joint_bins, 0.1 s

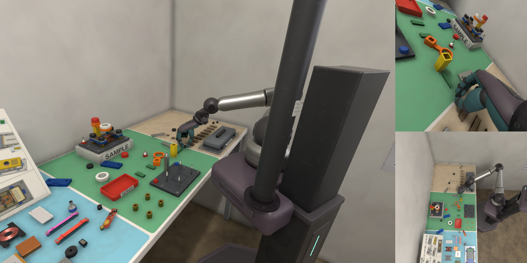R joints 61 80 81 118 -85 40 -1, 473 82 15, 0 0 -100, 56 83 0, 9, tips 15 34 125, 24 58 126, 6 58 126, -10 40 66, -21 39 60. Torso joints 624. Base. Camera -301 518 487, 77 -50 -41, -52 -85 6

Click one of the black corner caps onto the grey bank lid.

128 128 128 128 128 128 128 0 128 128 128 128 128 128 128 128 128 128 128 128 128 128 128 128 128 128 128
